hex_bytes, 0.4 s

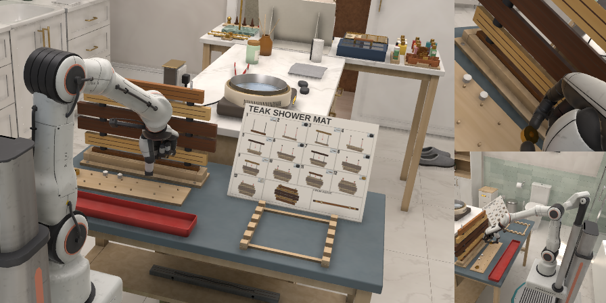R -180 788 1573, 1 100 1, -1 -1 100, 10, tips 25 44 154, 25 87 156, 9 63 90, -14 60 80, -31 59 72. Base. Camera 856, 3 41 91, 100 -7 0

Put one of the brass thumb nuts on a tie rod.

66D7DA3E57F97FB8FEFFF800800800800800800800800800800800800800800800800800800
